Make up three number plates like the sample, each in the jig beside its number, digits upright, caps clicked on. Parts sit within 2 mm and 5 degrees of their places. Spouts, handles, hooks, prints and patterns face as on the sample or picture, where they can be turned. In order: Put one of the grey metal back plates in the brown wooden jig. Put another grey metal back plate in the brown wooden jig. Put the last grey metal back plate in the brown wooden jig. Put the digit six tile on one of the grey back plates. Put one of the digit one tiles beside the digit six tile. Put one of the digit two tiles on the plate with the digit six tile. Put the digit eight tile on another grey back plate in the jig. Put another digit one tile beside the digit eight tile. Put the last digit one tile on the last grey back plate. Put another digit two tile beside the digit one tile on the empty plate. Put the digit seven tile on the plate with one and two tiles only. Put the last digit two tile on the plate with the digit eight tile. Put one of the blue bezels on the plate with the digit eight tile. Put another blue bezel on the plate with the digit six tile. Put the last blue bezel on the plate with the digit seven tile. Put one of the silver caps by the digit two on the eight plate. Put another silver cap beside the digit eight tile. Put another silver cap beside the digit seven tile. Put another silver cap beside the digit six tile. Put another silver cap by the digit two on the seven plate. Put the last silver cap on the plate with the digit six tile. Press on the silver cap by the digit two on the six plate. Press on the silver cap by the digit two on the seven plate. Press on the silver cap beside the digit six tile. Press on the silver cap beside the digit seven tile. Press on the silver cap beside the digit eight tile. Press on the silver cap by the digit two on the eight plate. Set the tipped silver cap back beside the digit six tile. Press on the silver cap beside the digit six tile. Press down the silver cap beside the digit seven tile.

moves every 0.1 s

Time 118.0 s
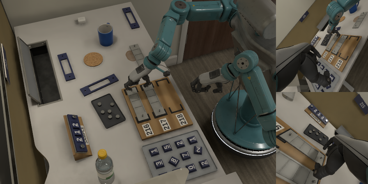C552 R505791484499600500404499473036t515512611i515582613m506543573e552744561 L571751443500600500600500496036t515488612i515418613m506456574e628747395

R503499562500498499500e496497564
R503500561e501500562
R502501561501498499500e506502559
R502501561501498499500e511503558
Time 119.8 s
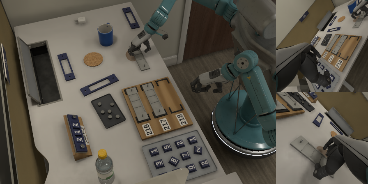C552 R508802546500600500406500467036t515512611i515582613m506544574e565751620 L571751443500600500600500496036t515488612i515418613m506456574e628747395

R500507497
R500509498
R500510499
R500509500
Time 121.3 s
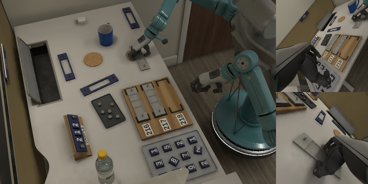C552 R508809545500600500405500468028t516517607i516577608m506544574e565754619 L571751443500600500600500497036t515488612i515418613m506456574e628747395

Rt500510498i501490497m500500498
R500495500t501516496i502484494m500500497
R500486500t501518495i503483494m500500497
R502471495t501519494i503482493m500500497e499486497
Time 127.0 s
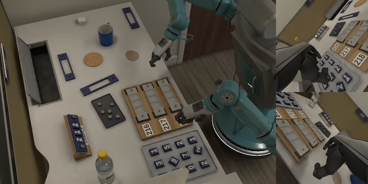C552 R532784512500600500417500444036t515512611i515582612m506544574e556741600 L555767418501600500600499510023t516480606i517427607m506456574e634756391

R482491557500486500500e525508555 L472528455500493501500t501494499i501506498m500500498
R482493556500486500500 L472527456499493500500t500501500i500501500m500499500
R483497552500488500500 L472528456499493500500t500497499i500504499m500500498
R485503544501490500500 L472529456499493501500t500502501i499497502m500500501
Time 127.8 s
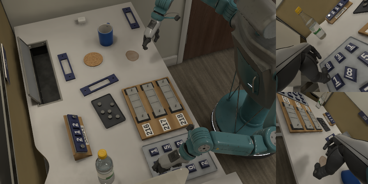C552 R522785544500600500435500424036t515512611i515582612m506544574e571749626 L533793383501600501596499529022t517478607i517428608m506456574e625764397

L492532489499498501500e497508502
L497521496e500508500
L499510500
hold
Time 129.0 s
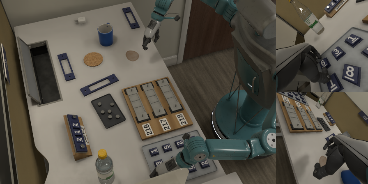C552 R522785544500600500434500424036t515512611i515582612m506544574e570749625 L531806380500600500595500531022t517479607i517428608m506456574e624769397

L497503499
L494502498
L493502498
L494502499
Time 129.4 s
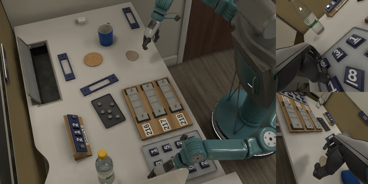C552 R522785544500600500434500425036t515512611i515582612m506544574e570749625 L528807379500600500595500531022t516479607i517428608m506456574e622769399

L497502499
hold
L500502500
R500500500
Li500499500
hold
Lt500497500i500502501
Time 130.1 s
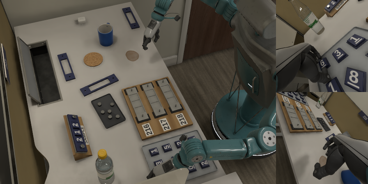C552 R522785544500600500434500424036t515512611i515582612m506544574e570749625 L528807379500600500595501531021t517479607i517428607m506456574e621769400

Lt501495500i501504501
hold
Li500505500
Lt500498500i500505500
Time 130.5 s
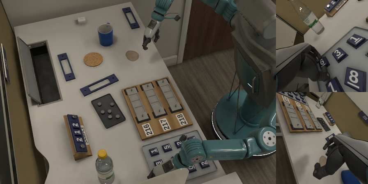C552 R522785544500600500434500424036t515512611i515582612m506544574e570749626 L528807379500600500595500531015t517474607i517432608m506456574e621769399

Lt500501499i500502499
Lt500498498i501503498m500500497
Lt500495498i501505497
Lm500500497
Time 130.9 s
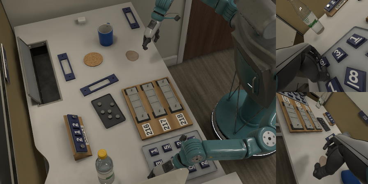C552 R522785544500600500434500425036t515512611i515582612m506544574e570749626 L528807379500600500595500531015t517474606i518433607m506456572e621769400

Lt500493498i501507498m500500497
Lm500500497
Lm500500497
L500499500m500500497
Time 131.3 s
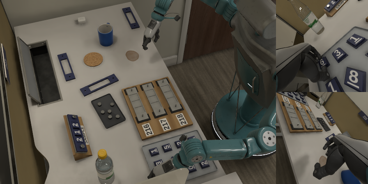C552 R522785544500600500434500425036t515512611i515582612m506544574e570749626 L528807379500600500595500531014t517474606i517433608m506456568e621769400

L500493500
L500484501i501508497m500500497
L498469506
L496459513m500500497
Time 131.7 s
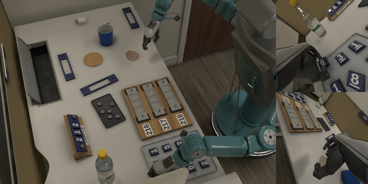C552 R522785544500600500434500424036t515512611i515582612m506544574e570749626 L527798381500600500595500531014t517474607i517433608m506456565e621766400

L492462529
L488473544
L485486554m500499499e485493511
L484495557e483496514
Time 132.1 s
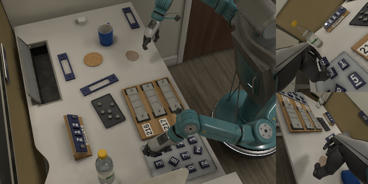C552 R522785544500600500434500425036t515512611i515582612m506544574e570749625 L522788400500600500595500531014t517474607i517433608m506456563e616761403

L483499558e481499518
L483500559e478500521
L483500559e478499524
L484500558e477498528
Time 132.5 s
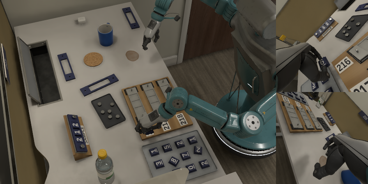C552 R522785544500600501434500425036t515512611i515582612m506544574e570749625 L516788422500600500595500531015t517474607i517433608m506455563e607761412

L484500558e477496531
L484501559
L483501559
L483500559
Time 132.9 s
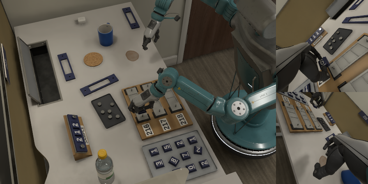C552 R522785544500600501434500425036t515512611i515582612m506544574e570749625 L508788450500600500595500531015t517474607i517433608m506455563e597759427

L484501558
L485506556e484492547
L487517548e489493540
L490526536e493497529
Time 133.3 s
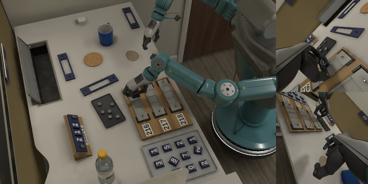C552 R522785544500600500434500425036t515512611i515582612m506544574e571749625 L502793473500600499595500531015t517474607i517433608m506455563e590756446

L494528519e497501515
L497522507e499502504
L500511501
L500504500
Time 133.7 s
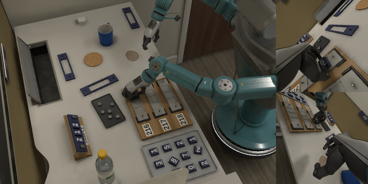C552 R522785544500600500434500425036t515512611i515582612m506544574e570749625 L501801476500600500595500531015t517474607i517433608m506455563e590757450

hold
hold
L501502500
L501504501
L501505500
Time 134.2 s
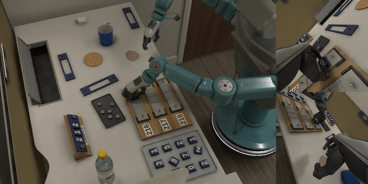C552 R522785544500600500434500424036t515512611i515582612m506544574e570749626 L501801476500600500595500531015t517474607i517433608m506455563e590757449

L501505500500501500500
L500504500
L500503500
hold
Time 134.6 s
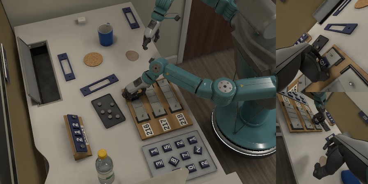C552 R522785544500600500434500425036t515512611i515582612m506544574e570749625 L501803476500600500595500531015t517474606i517433608m506455563e590758449

hold
R500500500 L500500500t500495498i501506498
Lt500498499i500502499
Lt500501500i500499500
Lt500502500
L500499500t500503500i500498500
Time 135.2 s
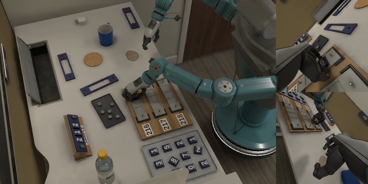C552 R522785544500600500434500424036t515512611i515582612m506544574e570749626 L501803476500600500595500531017t517475606i517432608m506455563e590758449

L500497500t500503500i500498500
L500490500t499503500i499496500
L501483497m500501504
L505476485m500500506e503484484
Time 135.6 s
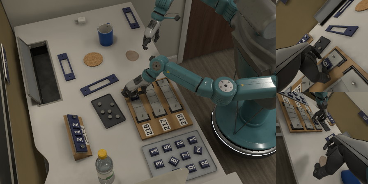C552 R522785544500600500434500425036t515512611i515582612m506544574e570749626 L502798475500600500595500530021t516478606i517428608m506456565e590757448

L509473469m500500506
L514481453m500500506
L516492443m500501505
L517498439m500501504
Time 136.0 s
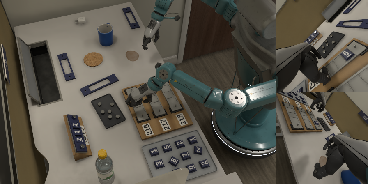C552 R522785544500600500434500424036t515512611i515582612m506544574e571749626 L508791454499600500595501531022t516478606i517428608m506456572e595753431

L518500439500499499500e524501455
L518500439e526500459
L518500439m500500501e527501463
L518502439
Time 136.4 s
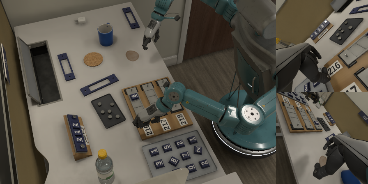C552 R522785544500600500434500424036t515512611i515582612m506544574e571749626 L515791428500600500595500531021t516478606i517428608m506457574e606754413

L518505441
L515515449
L511526461
L506527478
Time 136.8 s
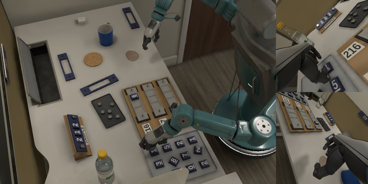C552 R522785544500600500434500424036t515512611i515582612m506544574e571749626 L521799408500600500595500531021t516478606i516428608m506457574e615758403

L502521492
L500512499
hold
hold
hold
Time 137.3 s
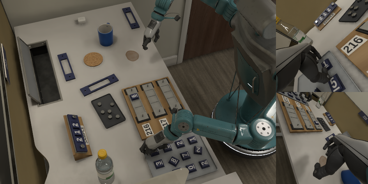C552 R522785544500600500434500425036t515512611i515582612m506544574e570749626 L521803407500600500595500531021t516478606i516428608m506457574e616761402

L500504501
L501507501501499501500
L501507501
L499505500500500500500
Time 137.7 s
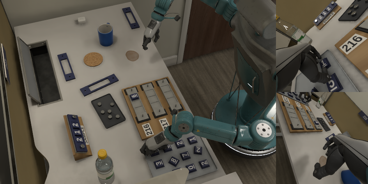C552 R522785544500600500434500424036t515512611i515582612m506544574e570749626 L522805408499600501595500532021t516478606i516428608m506457574e617762402

L496503499e497497503
L494502499
L494502498
L495503499
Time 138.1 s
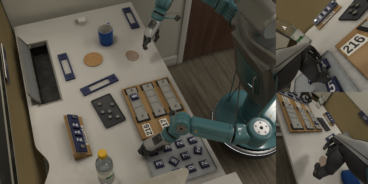C552 R522785544500600500434500425036t515512611i515582612m506544574e571749626 L519807407500600500595500532021t516478606i516428608m506457574e615762404

L497503499
hold
hold
Lt501497500i501503500
Lt501495500i501505500
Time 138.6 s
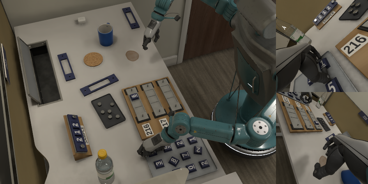C552 R522785544500600500434500424036t515512611i515582612m506544574e571749626 L519807407500600500595500532021t516478606i517428608m506457574e614762404

hold
Li500505500
Lt500503500i499500500
Lt500500499i500502499m500500499
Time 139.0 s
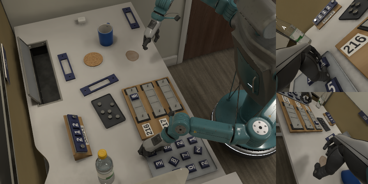C552 R522785544500600500434500424036t515512611i515582612m506544574e571749626 L519807407500600500595500532015t517475607i517433608m506457574e614762404

Lt500496498i501505498m500500497
Lt500493498i501507497
Lm500500497
Lt501493498i501508497m500500497
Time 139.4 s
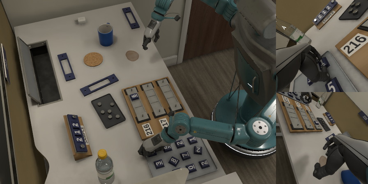C552 R522785544500600500434500424036t515512611i515582612m506544574e571749626 L519807407500600500595500532015t517475606i517434607m506457572e614762404

Lm500500497
Lm500500497
L500499500m500500497
L500493500
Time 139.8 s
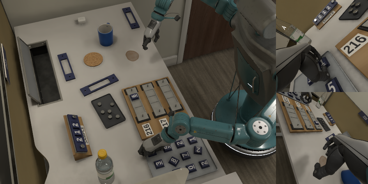C552 R522785544500600500434500425036t515512611i515582612m506544574e571749626 L519807407500600500595500532014t518474607i517434607m506457568e614762404

L500484501m500500497
L499470505
L497460513
L492462530i501508497m500499498
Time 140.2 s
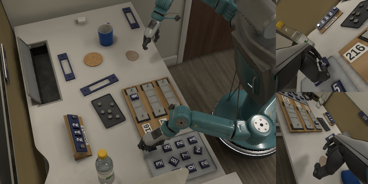C552 R522785544500600500434500424036t515512611i515582612m506544574e571749626 L519798408500600500595500532014t518474607i517434607m506457565e613757405

L489472546e481483519
L486486555e479488524
L486495558e477493528
L486500559e477496531
